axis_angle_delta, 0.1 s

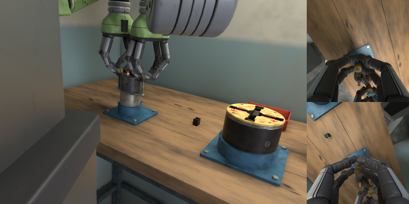R 423 -115 133, 0 0 -100, -57 82 0, 0, tips 18 -8 142, 18 3 140, -18 16 146, -18 -16 146. L 493 -21 132, 0 0 -100, 57 -82 0, 0, tips 19 6 142, 18 -4 140, -18 -15 146, -18 15 146. Camera -175 -173 274, 94 6 -34, 9 -99 7

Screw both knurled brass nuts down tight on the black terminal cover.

right position: -0.1 0.2 0.0; rotation: 0.00 0.01 -1.00 9.0; gripper: 0.9; thumb: 0.0 -0.9 0.3; index: 0.0 1.3 0.5; middle: 0.0 -0.6 -0.2; ring: 0.0 0.4 -0.1
left position: 0.2 -0.2 0.1; rotation: 0.00 0.01 -1.00 9.5; thumb: 0.0 0.0 -0.1; index: 0.0 0.1 -0.1; middle: 0.0 1.9 -0.8; ring: 0.0 -1.8 -0.7
